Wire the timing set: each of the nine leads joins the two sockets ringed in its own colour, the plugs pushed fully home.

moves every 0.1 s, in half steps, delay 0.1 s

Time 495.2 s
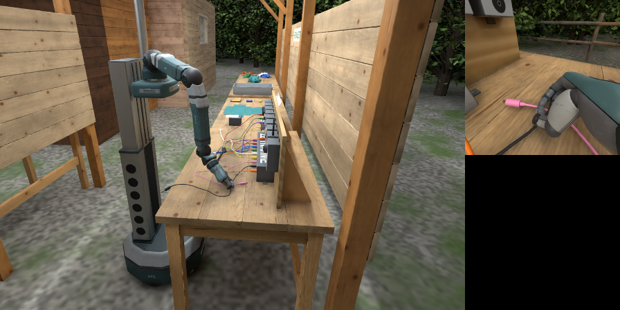C523 R501669543564576505507500400000t518535606i520548607m507544567e452544580

R483488501500502500500m500500497
R466482502500504500500m500500497
R448482502500508500500t501512494i502490493m500501498
R435490504500510500500t501508496i502493495m500501498
R432494504500510500500t500507497i501494496
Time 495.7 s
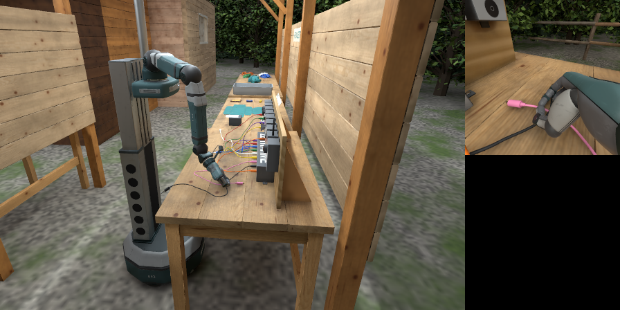C523 R491666543564577501502501400000t518535607i520549607m507545563e449540577

R432500504500510500500
R431502503500512500500
R435504504500510500500t500508496i500493495
R441506504500510500500t500507497i500494496
R463506502
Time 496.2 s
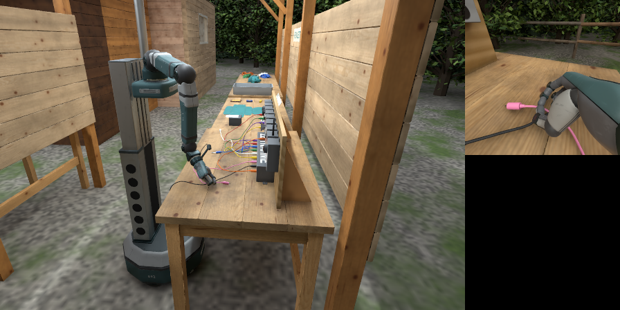C523 R476666544564577496493501400000t518536607i521549608m507545562e443540572

R496506499
R517504499500498500500t500506497i501496496m500500501
R514502499t500500499i500504499m500499505
Rt499493500i498515500m499499510
Rt500490500i498518500m500499506
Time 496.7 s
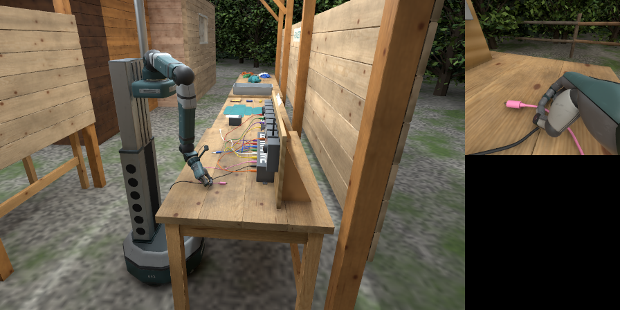C523 R475667544564576496492501400000t518536606i519552607m507544566e443541572

Rm500500503
Rt500496500m500500502
Rm500500504
hold
hold
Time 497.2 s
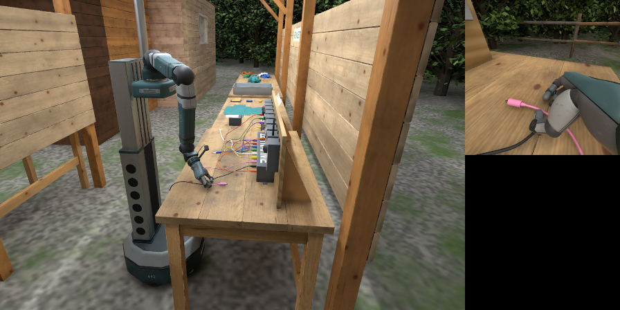C523 R475667544564576496492501400014t517526606i517568607m506543573e443541572

hold
R511480499500498500500
R520458499500496500500
R520440499
R513434501500498500500
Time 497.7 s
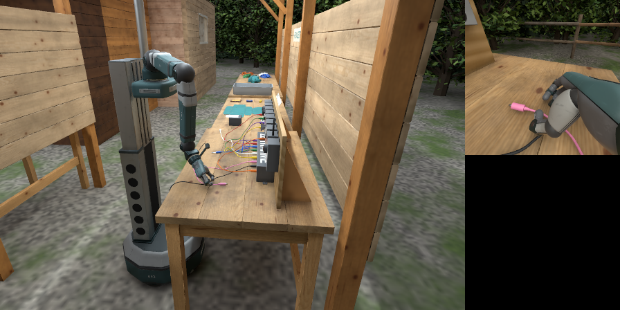C523 R477662543564576496494501400014t517526606i517568607m507543574e445534572

R507420501
R503412500
R501420501
R501436501
R501464501
